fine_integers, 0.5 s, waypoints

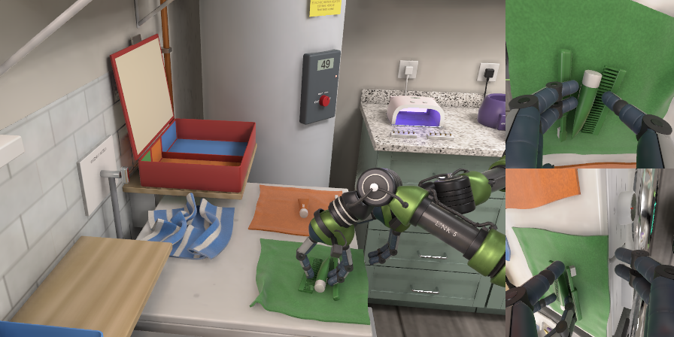R 416 -87 32, 53 -1 -85, -85 1 -53, 62, tips 0 -40 146, 12 39 146, -12 39 147. L 506 22 31, 10 0 -99, 99 0 10, 29, tips 0 24 145, 12 -22 146, -12 -22 146. Base. Camera 561 791 628, 11 -90 -42, -99 -13 1
41562,-8688,3188,-18973,19170,-5483,6213,0,-4036,14562,1152,3889,14643,-1151,3884,14657,50583,2187,3112,21655,21696,1054,2875,0,2381,14506,1152,-2201,14621,-1151,-2207,14624,0,0,0

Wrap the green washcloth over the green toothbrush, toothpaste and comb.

41286,-8648,2983,-18989,19173,-5471,6246,0,-4021,14564,1152,3879,14647,-1151,3877,14660,50643,2190,2931,21642,21687,1070,2925,0,2371,14497,1151,-2398,14671,-1152,-2348,14660,5,-7,4
